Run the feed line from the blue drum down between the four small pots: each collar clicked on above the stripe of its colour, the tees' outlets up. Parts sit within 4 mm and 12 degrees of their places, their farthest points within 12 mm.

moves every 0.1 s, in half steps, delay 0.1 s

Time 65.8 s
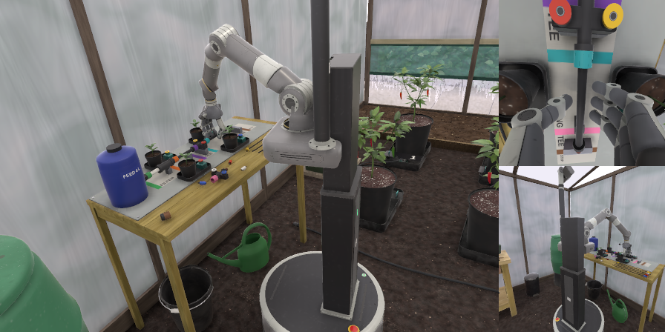C528 R430686695495600508420491559032t500471676i530526678m500526678r470526678e466557619

R500434500t500478500i500521500m500520500r500521500
R502414496t500474499i500524500m500523500r500523500
R504406486i500519500m500519500r500519500
R504410469498500499500
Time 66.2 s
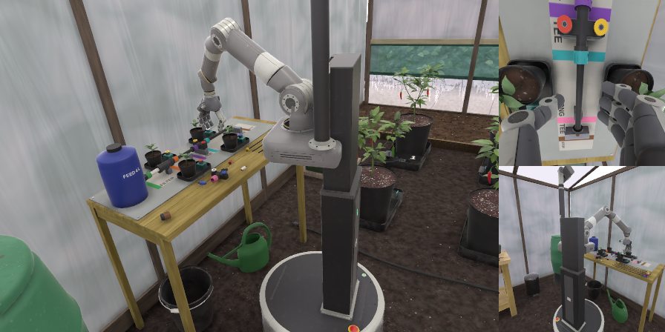C528 R430672695495600508420491559070t500452676i530546678m500546679r470546679e469549615

R507440438496498498500
R510476409
R511494396497498497500
R512498394497498497500
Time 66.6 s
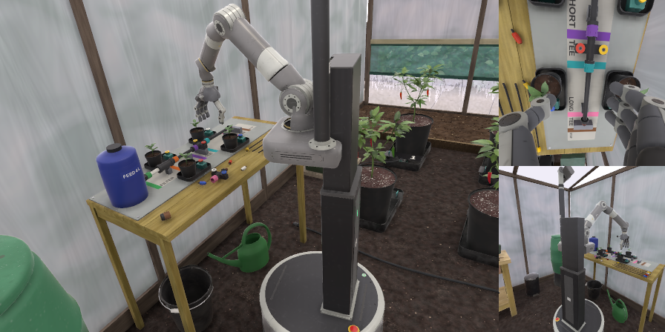C528 R431659682495600507419492558093t500441675i530558678m500557679r470557679e475537604

R512500394497498497500
R511502392494498498500e516468442
R510502394494498498500e519470445
R511502396
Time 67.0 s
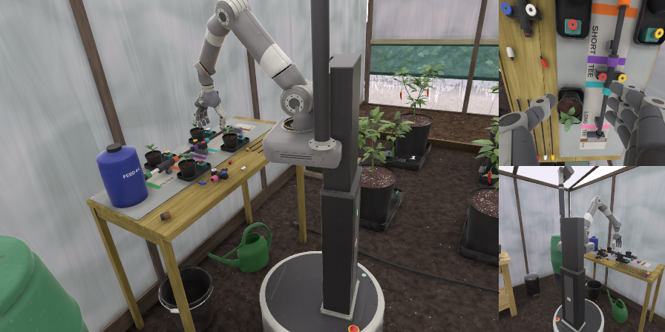C528 R434659658496600505418494557094t500441675i530558678m500557679r470558679e479528590

R513510397497498497500
R513520397495498496500
R509534402
R509546406496498498500
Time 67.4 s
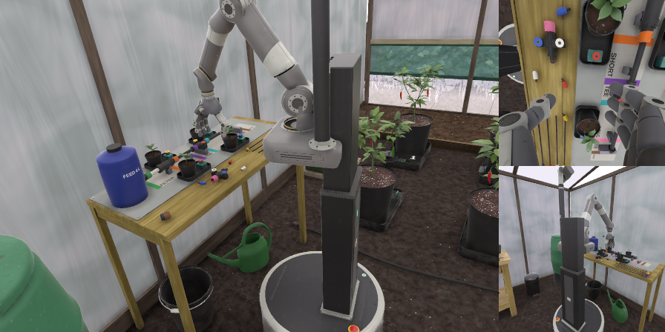C528 R437661635498600503417496556094t500441675i530558678m500557679r470558679e484522580

R511560413496498498500
R509566421496498498500
R507568427496498498500
R507562433
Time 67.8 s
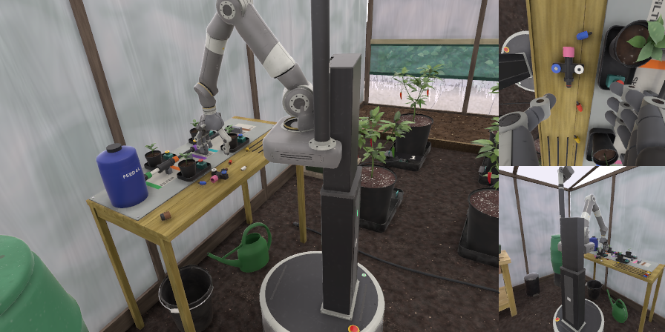C528 R439674615499600501416498555094t500441675i530558678m500557679r470558679e481524575

R506546450
R505530467498500499500
R503514484
hold
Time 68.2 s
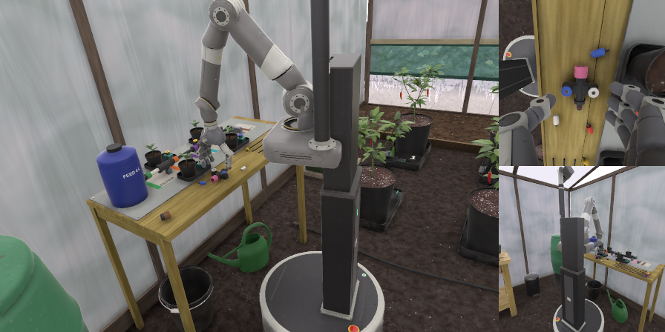C528 R441685604500600501416500555094t500441675i530558678m500557679r470558679e475528574

hold
hold
hold
hold
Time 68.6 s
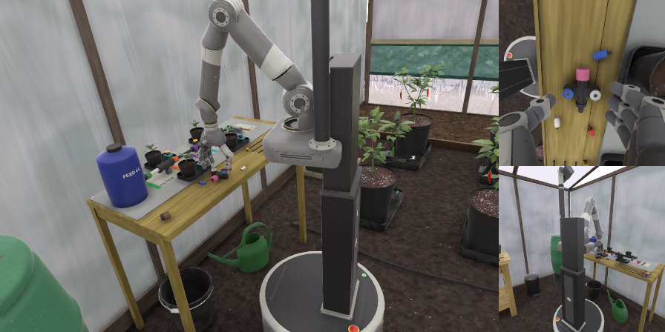C528 R441685603500600500416500555094t500441675i530558678m500557679r470558679e474528574

hold
R501500503
hold
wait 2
R499512497
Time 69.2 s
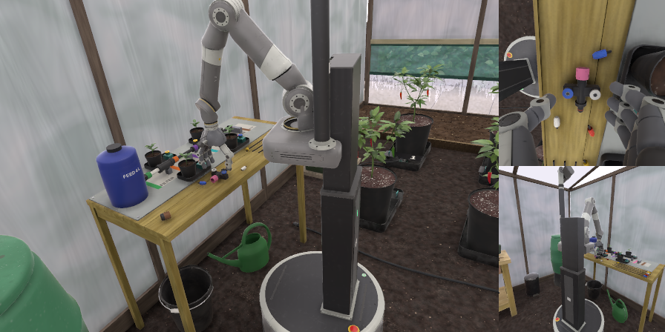C528 R441685603500600500416500555094t500441675i530558678m500557679r470558679e475528574

R497526497
R496538498
R498542499
R500536500
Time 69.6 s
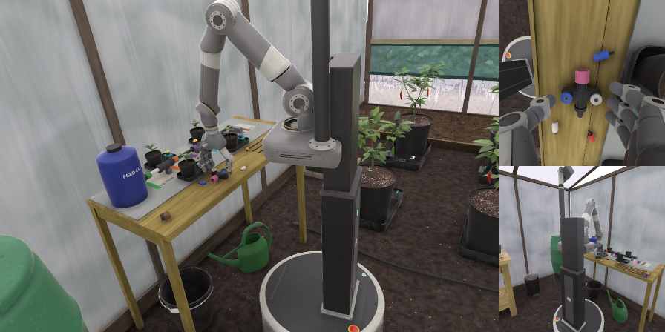C528 R440690603500600500416500555094t500441675i530558678m500557679r470558679e471531576

R500526500
R500514500
hold
hold
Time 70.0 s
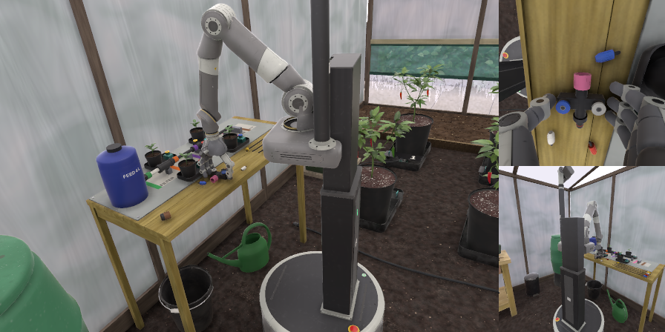C528 R440697603500600500416500555094t500441675i530558678m500557679r470558679e466535579

Rt500505501i500496500m500497500r500497500
Rt500506501i500495500m500496500r500496500
Ri500495500
Rt500504500i500495500m500496500r500496500
Rt500504500i500495500m500496500r500496500
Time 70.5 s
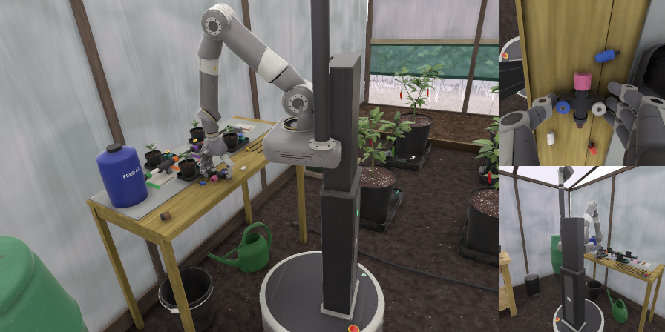C528 R440697603500600500416500555086t500445676i530554678m500554679r470555679e467535580

Rt500504500i500495500m500495500r500495500
Rt500499500i500495500r500495500
Rt500499500i500495500m500501500r500495500
Ri500495500r500495500
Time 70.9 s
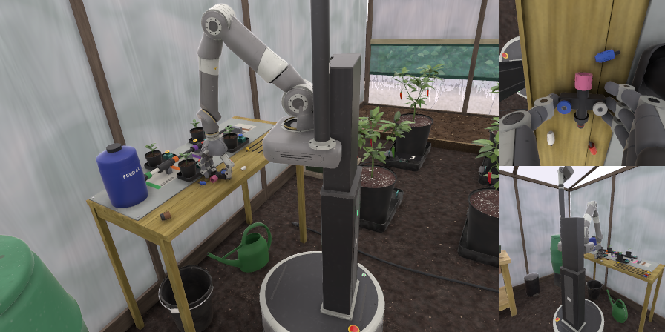C528 R440696603500600500416500555082t500447676i530548678m500552679r470550679e467535580

Ri500495500r500495500
Ri500495500r500495500
Ri500495500r500495500
Ri500495500r500495500
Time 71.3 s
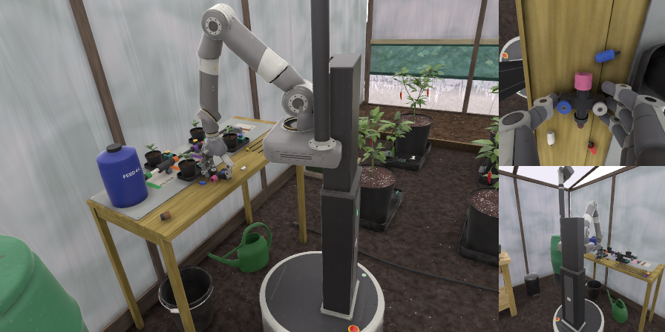C528 R440696603500600500416500555083t500446676i530543678m500553679r470544679e467535580

Ri500495500r500494500
Ri500495500r500494500
Ri500495500r500494500
Ri500495500r500494500
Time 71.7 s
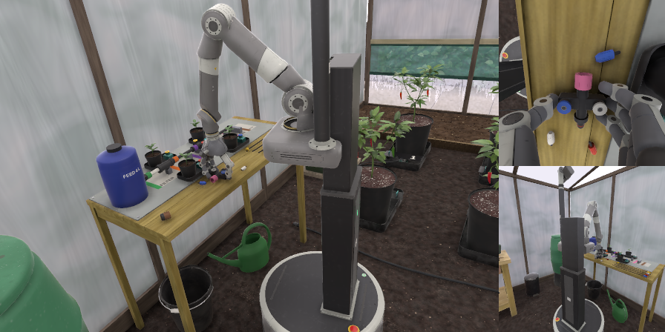C528 R440696603500600500416500555083t500446676i530537678m500553679r470538679e467535580

Ri500495500r500494500
Ri500495500r500494500
Ri500495500r500494500
Ri500495500r500494500
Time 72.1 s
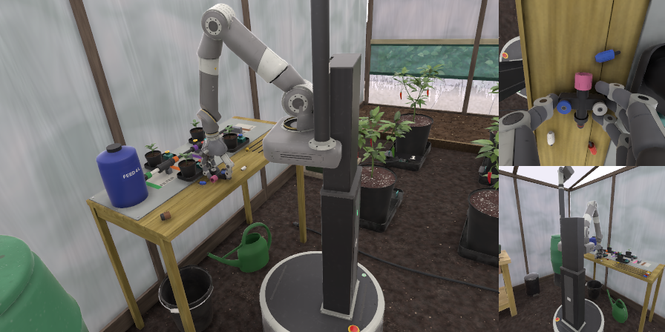C528 R440696603500600500416500555084t500446676i530531678m500553679r470531679e467535580

Ri500495500r500494500
Ri500495500r500494500
Ri500495500r500494500
Ri500495500r500493500
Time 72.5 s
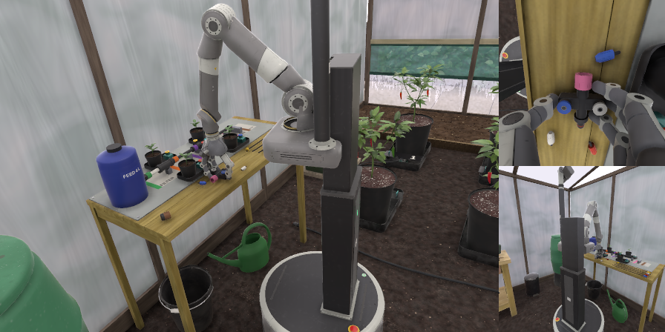C528 R440696603500600500416500555084t500446676i530525678m500553679r470524679e467535580

Ri500495500r500499500
Rt500504500i500498500m500499500r500497499
Rt500513499i500496498m500494499r500494497
Rt500522497i500492497m500490499r500489496
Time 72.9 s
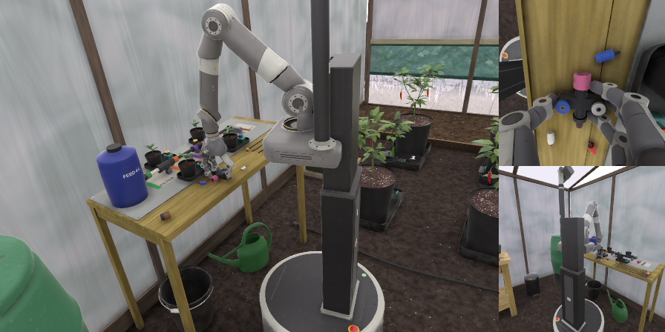C528 R440696603500600500416500555085t500445676i530522679m500553679r470521679e467535580

Rt500524497i500490496m500489499r500488496
Rt500524496i500487496m500489499r500486495
Rr500485495
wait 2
R500482500
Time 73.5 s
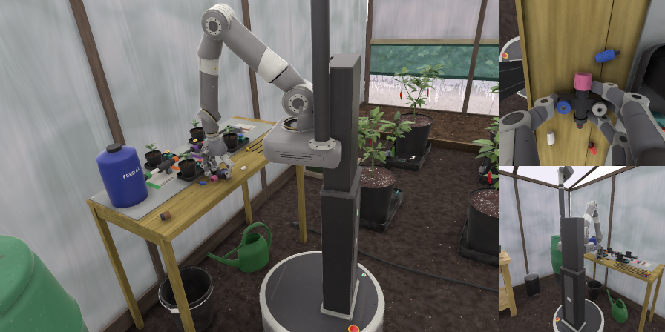C528 R440697603500600500416500555078t500448676i530522678m500550678r470521678e467535580

R501462507
R505448528
R509440551
R510436569e542472505
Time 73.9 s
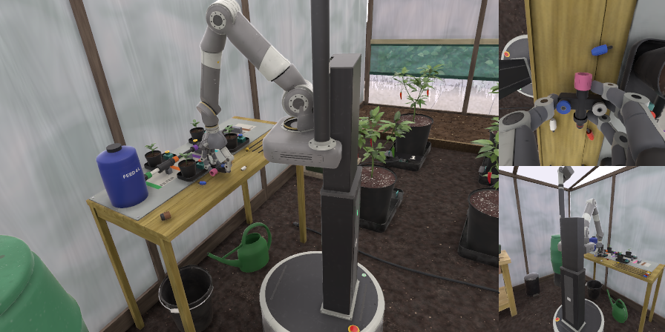C528 R441688607500600500416500555078t500448676i530522678m500550678r470521678e472530578

R512436579500502500500e537476509
R511438581
R511438581
R512442583
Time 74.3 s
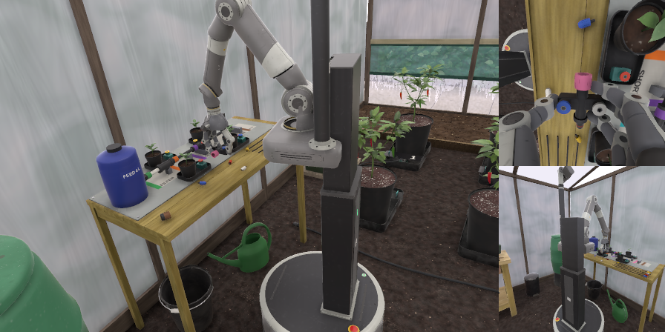C528 R443673624499600500417500555078t500448676i530522678m500550678r470521678e481524580

R514444586
R515452589
R515462593500502500500
R515476598
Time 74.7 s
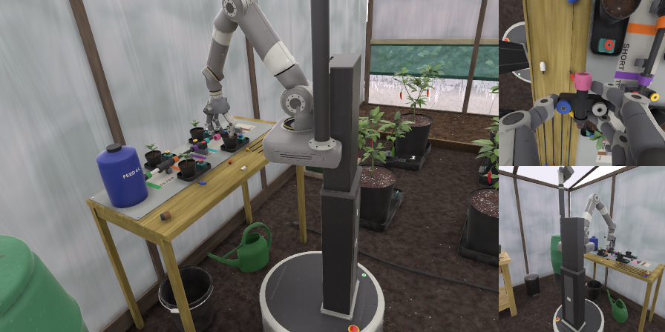C528 R447662644499600500417500555078t500448676i530522678m500550678r470521678e486522586

R514486599
R516494600
R515498602
R515500602
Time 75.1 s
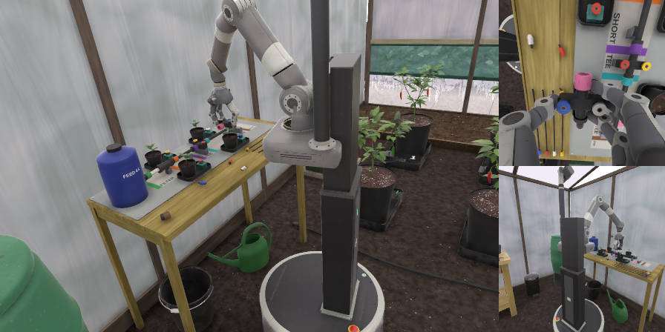C528 R450659666500600499417500556078t500448676i530522678m500550678r470521678e484527596

R516500600
R516500600502502501500e486540555
R515500602
R515500602
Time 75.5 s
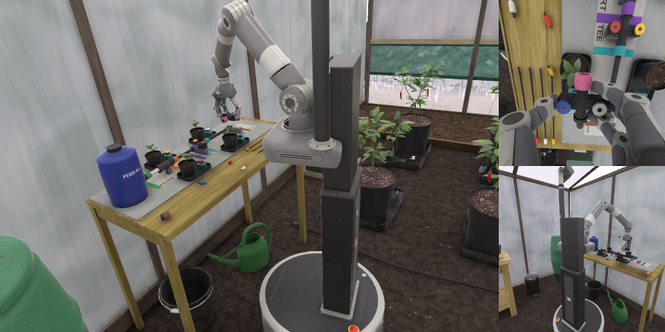C528 R453659689500600499418500557078t500448676i530522678m500550678r470521678e481535609

R518500601
R516504600
R514510599502502501500
R514528595
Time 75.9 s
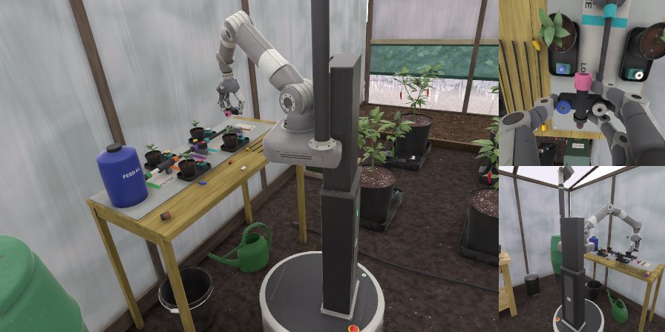C528 R457660712500600499418500557078t500448676i530522678m500550678r470521678e481547624

R515546587
R513562577
R509574567
R505576550502502501500
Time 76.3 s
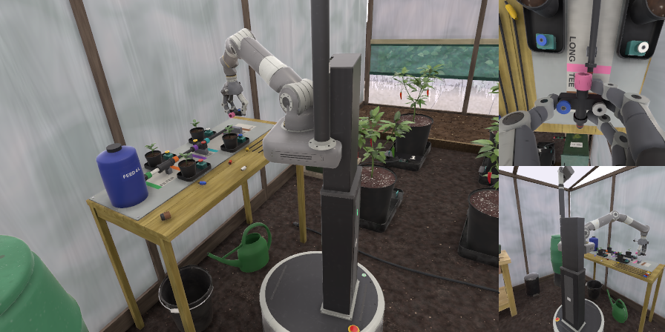C528 R460671731500600499418501557078t500448676i530522678m500550678r470521678e483565640

R503570534
R498552514
R494534500
R495516496
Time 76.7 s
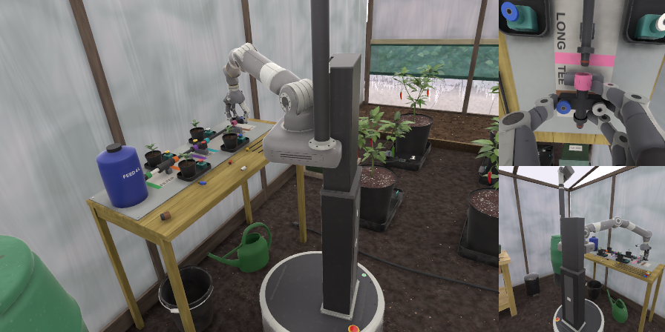C528 R460685737500600499419500558078t500448676i530522678m500550678r470521678e485581648

hold
hold
hold
hold
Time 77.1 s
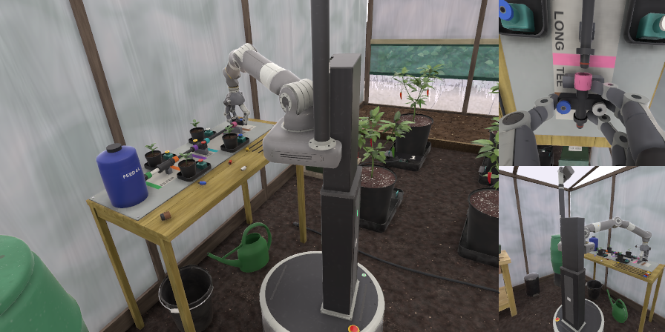C528 R460686736500600500419500558078t500448676i530522678m500550678r470521678e485582648

R495500496500498500500
R492502492
R492502492501498498500
R493500491
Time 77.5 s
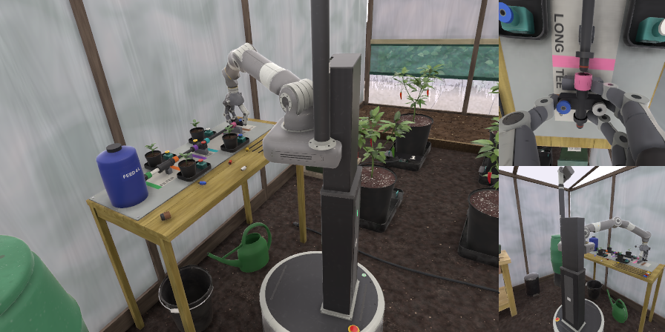C528 R459686736500600500418500557078t500448676i530522678m500550678r470521678e484581647

R493500491
R495498491
R495498491
R493500491
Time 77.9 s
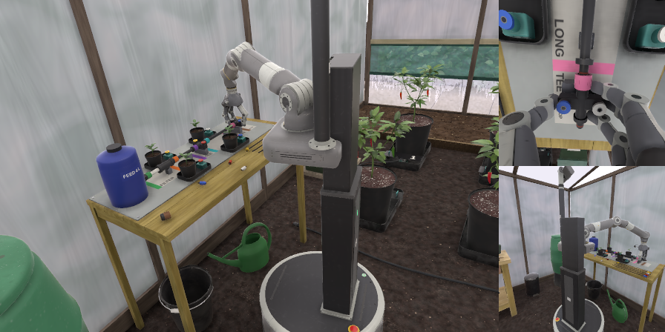C528 R458686734500600500418500557078t500448676i530522678m500550678r470521678e483580646

R491500490
R493500491
R493500491
R494500489
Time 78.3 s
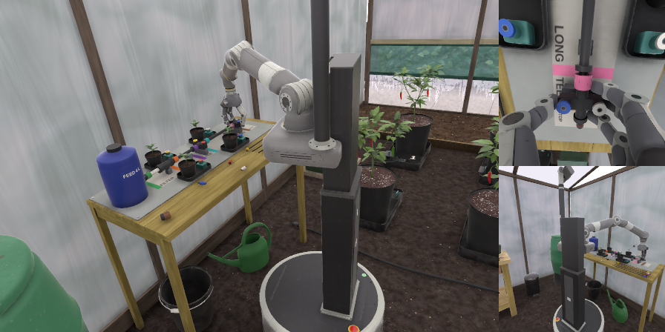C528 R456686732500600500418500557078t500448676i530522678m500550678r470521678e481578644

R494500489
R493500491
R491500490
R488500486
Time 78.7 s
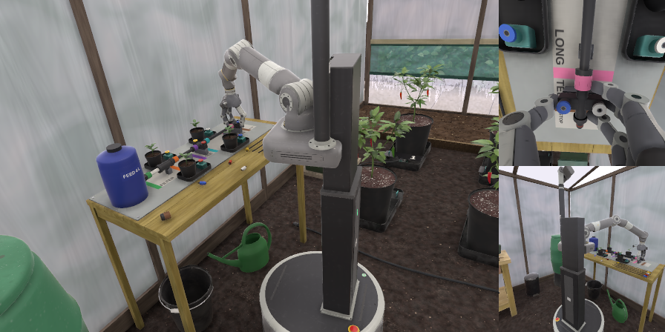C528 R455686730501600500418500557078t500448676i530522678m500550678r470521678e481577643

R485500483
R481500479
R478500475
R498498499500500500500 B500500500
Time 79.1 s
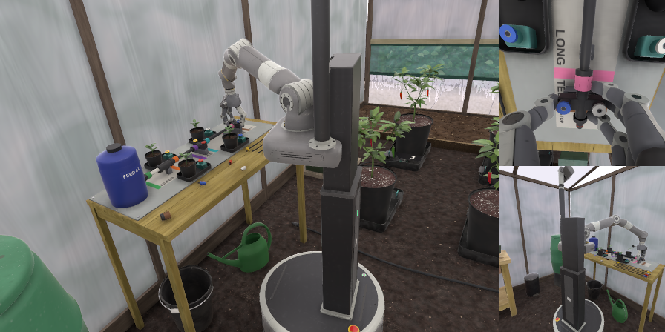C528 R456686730501600501418500557078t500448676i530522678m500550678r470521678e480575643

R497500501
hold
hold
hold
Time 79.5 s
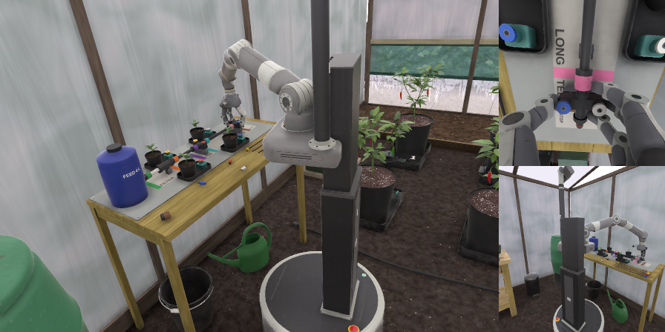C528 R456686730501600501418500557078t500448676i530522678m500550678r470521679e480576643

hold
R497500501497500501500
R498500504
hold
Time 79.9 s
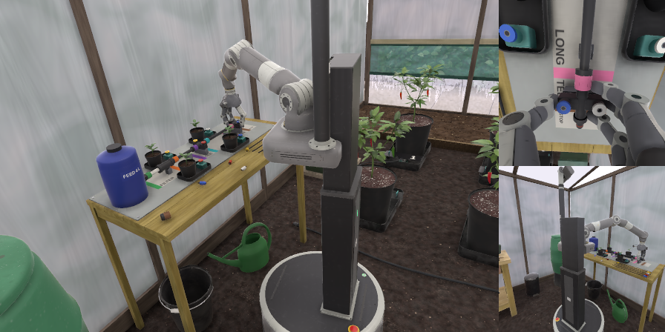C528 R455686730500600500418500557078t500448676i530522678m500550678r470521678e481577644

hold
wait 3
R503500503
hold
hold
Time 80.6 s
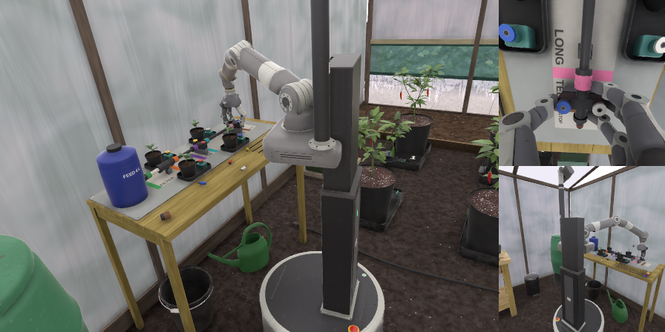C528 R455686731500600500418500557078t500448676i530522678m500550678r470521678e481577644

Rt500485500i500507500m500513500r500507500
Rt500481498i500505499r500505499
Rt500480498i500505499m500513500r500505499
Rt500487499i500507500m500508500r500507500
Rt500499501i500509501m500502500r500509501
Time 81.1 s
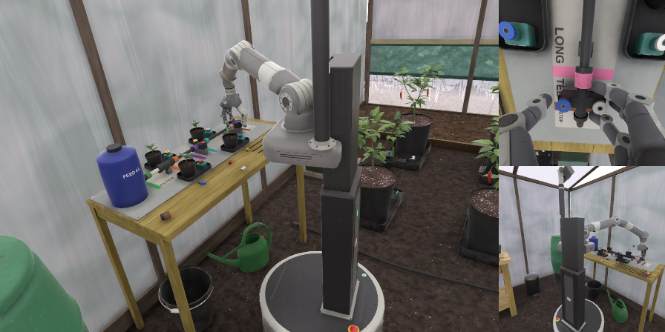C528 R456686731500600500418500557107t500432675i530527677m500562678r470525678e481578644

Rt500504502i500509501r500509501
Rt500506501m500499500r500507500
Ri500503500m500499500
hold
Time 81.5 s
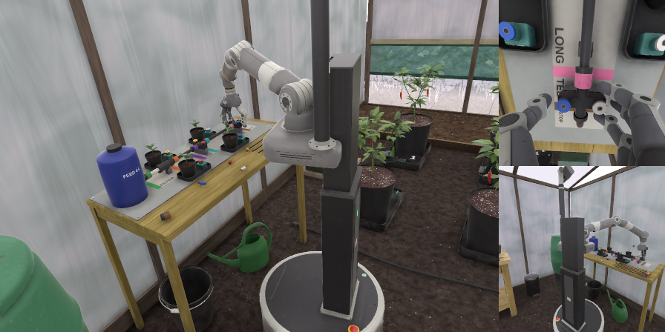C528 R456686731500600500418500557107t500433676i530536678m500564678r470535678e481578644

hold
hold
hold
R499500497
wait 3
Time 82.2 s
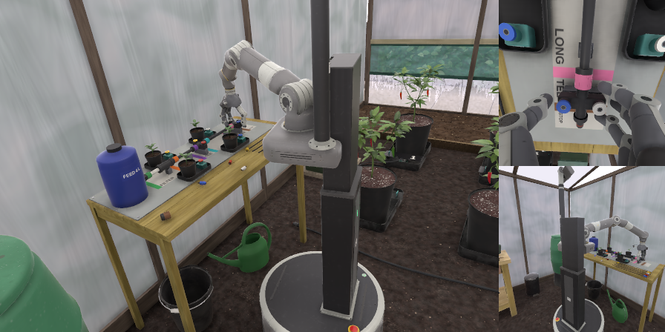C528 R456686731500600500418500557105t500435676i530536678m500563678r470536678e481578644

R500482500t500513500i500496500m500492500r500496500
R499460497500498500500t500516500m500488500
R494440482502488501500t500515500m500488500
R490430463500478500500t500512500i500498500m500488500
